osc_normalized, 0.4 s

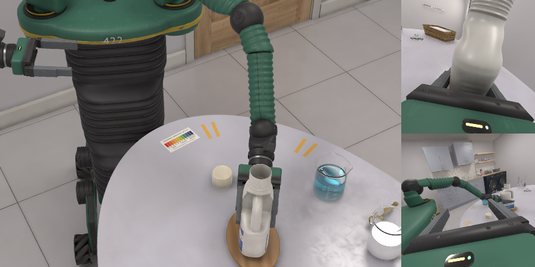R 371 -112 346, 10 99 -7, 99 -10 2, 110. L 795 324 111, 92 -24 -29, -25 -97 1, 75. Base. Camera 1794 57 1373, -72 9 -68, 13 99 0

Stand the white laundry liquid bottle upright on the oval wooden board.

[0.000, 0.000, 0.000, 0.000, 0.000, 0.000, -1.00, 0.000, 0.001, -0.030, 0.006, 0.002, -0.001, -0.18, 0.000, 0.000, 0.000]
